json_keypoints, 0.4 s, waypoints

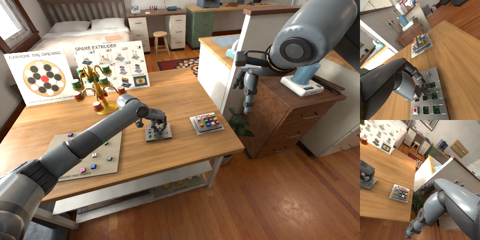R 493 -154 1142, 0 0 -100, 100 0 0, 96, tips 17 -13 122, 29 106 124, 6 107 125, -18 107 121. L 613 141 836, 0 -1 -100, -57 82 -1, 2, tips 17 -32 123, 24 -57 125, 6 -44 71, -13 -40 64. Camera 130 5 1405, 69 5 -72, 7 -100 0
{"right": {"points": [492.9, -153.9, 1261.9, 434.8, -153.8, 1141.9, 550.8, -153.8, 1141.8], "thumb": [16.8, -12.7, 121.9], "index": [29.1, 105.9, 123.5], "middle": [5.6, 107.0, 124.6], "ring": [-18.0, 106.8, 121.1]}, "left": {"points": [612.9, 142.2, 956.3, 606.6, 150.1, 836.2, 619.0, 132.3, 836.4], "thumb": [16.5, -32.3, 123.5], "index": [24.4, -57.3, 124.6], "middle": [5.6, -43.9, 71.4], "ring": [-13.2, -40.2, 63.7]}}

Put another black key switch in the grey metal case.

{"right": {"points": [492.9, -153.9, 1261.8, 434.8, -153.8, 1141.9, 550.8, -153.8, 1141.8]}, "left": {"points": [614.5, 142.0, 954.3, 608.9, 149.3, 834.2, 620.6, 132.5, 834.4], "thumb": [17.5, -33.4, 122.5], "index": [24.4, -55.3, 123.9], "middle": [5.6, -43.9, 71.3], "ring": [-13.1, -40.2, 64.4]}}
